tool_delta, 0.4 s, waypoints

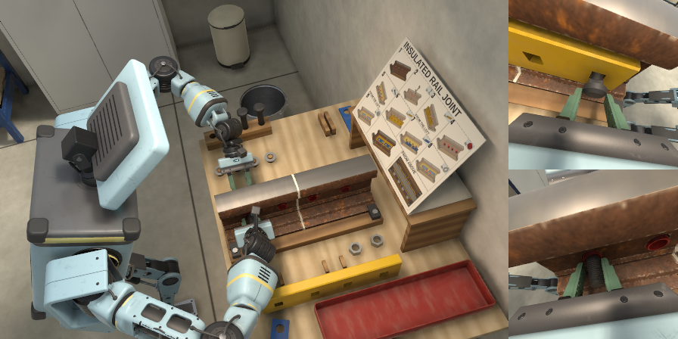R -156 1218 720, -19 58 79, 97 0 23, 30. L -183 1214 833, 13 71 -69, -96 -7 -25, 41. Base. Camera 1316, -9 79 60, 99 12 0

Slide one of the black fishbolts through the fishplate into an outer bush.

R500500500500500500500 L515501514500502501486 B500500501
